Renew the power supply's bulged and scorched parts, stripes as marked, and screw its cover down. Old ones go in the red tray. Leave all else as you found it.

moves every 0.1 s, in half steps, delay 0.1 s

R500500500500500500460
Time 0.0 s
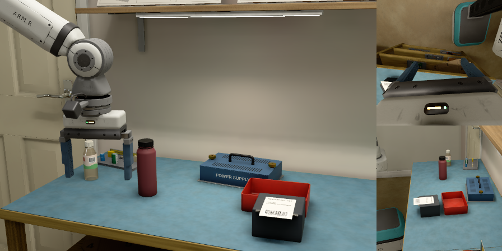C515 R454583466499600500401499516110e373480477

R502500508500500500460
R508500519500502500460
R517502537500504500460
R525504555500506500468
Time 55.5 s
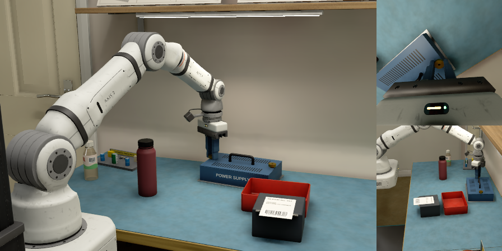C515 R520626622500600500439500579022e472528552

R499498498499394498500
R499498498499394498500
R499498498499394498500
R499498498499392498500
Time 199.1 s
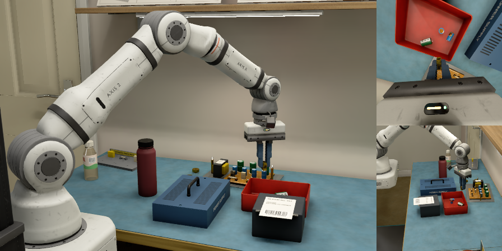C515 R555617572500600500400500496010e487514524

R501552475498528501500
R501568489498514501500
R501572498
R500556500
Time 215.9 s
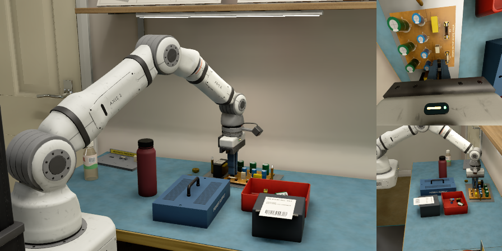C515 R535634607500600500454500411008e481530546

R500472500
R498458501
R498442501
R500436500
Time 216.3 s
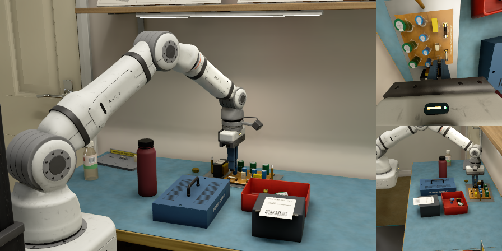C515 R535628607500600500454500411008e480527545

R500446500
R499464498
R500482500
hold
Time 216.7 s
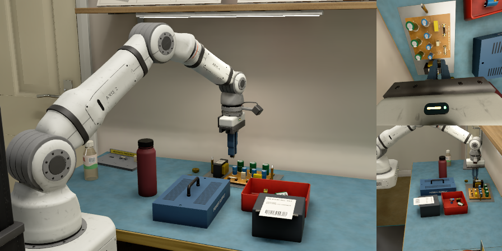C515 R535617607500600500454500411008e478522542

hold
R503500489500508500500
R505500475500516500500
R510500457500526500500
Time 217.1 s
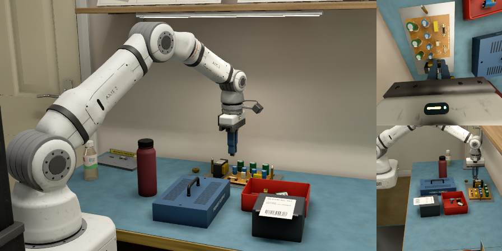C515 R535616606500600500452500412008e478521542

R516498441500538500500
R522498420500554500500
R525498403500566500500
R527500389500572500500
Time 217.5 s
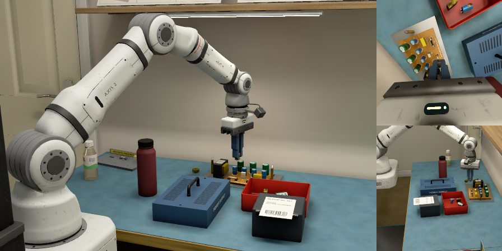C515 R539616594500600500429500430008e479515535

R527500383500576500500
R528500385500576500500
R528500391500572500500
R524502405499562502500
